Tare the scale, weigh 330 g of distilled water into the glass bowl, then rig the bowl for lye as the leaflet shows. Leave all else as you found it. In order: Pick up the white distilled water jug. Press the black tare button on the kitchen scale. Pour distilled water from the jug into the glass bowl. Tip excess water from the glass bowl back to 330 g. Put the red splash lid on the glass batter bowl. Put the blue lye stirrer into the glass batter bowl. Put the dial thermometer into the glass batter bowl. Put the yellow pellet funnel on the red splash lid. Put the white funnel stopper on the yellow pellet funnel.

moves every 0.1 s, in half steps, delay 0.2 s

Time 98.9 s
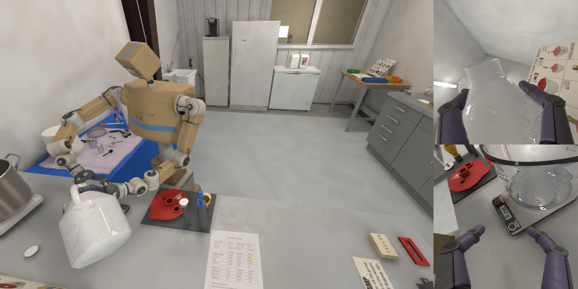C533 R347680413564572472437527427075t500454646i500545647e296610486 L372627356438461432456589489061t500532646i500454643e448654452

Lt500496500
Lt500493500
Lt500490500
hold
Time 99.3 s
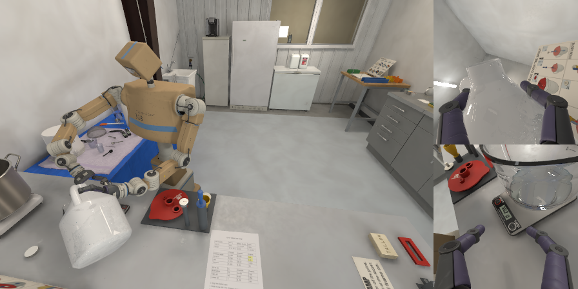C533 R347680413564572472437527427075t500454646i500545647e296610486 L372627356438461432456589489063t500535646i500455644e448654452

hold
hold
hold
hold
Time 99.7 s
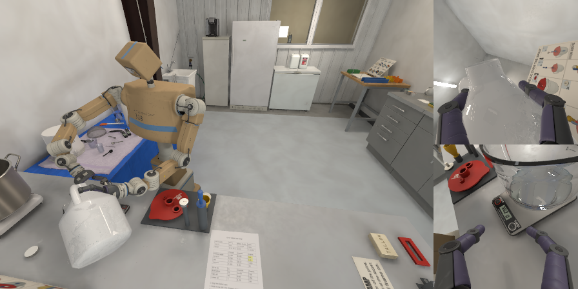C533 R347680413564572472437527427075t500454646i500545647e296610486 L372627355438461432456589489061t500531647i500454643e448654452

hold
hold
hold
hold
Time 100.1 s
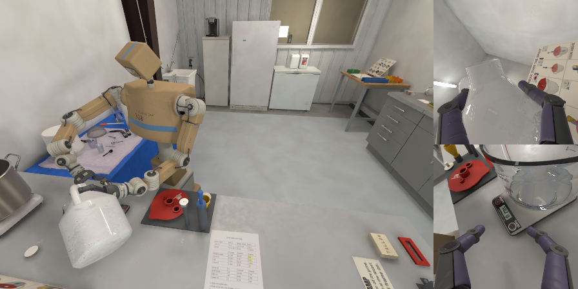C533 R347680413564572472437527427075t500454646i500545647e296610486 L372627355438461432456589489061t500531647i500454643e448654452

hold
hold
hold
hold
